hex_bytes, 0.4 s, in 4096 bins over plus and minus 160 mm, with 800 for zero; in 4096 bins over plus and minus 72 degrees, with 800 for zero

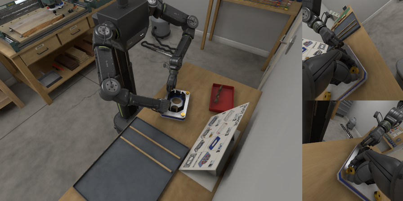R 31 969 704, -1 100 0, 25 1 97, 17, tips 12 24 104, 20 53 105, 5 54 105, -8 34 54, -18 33 48. L 83 970 890, 0 100 0, 33 0 95, 16, tips 12 -24 104, 20 -52 106, 5 -55 105, -8 -34 53, -18 -33 48. Base. Camera 1873, -4 78 63, 100 5 0

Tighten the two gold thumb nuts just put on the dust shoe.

80B7F380480D80AB47FAF7FC7F87F78038057F48017FD7F68017FF7EE8048057DB7E38188017F87FAACAFC180D7ED7FB8008008008008008008018007EF8057FF7DC800800800
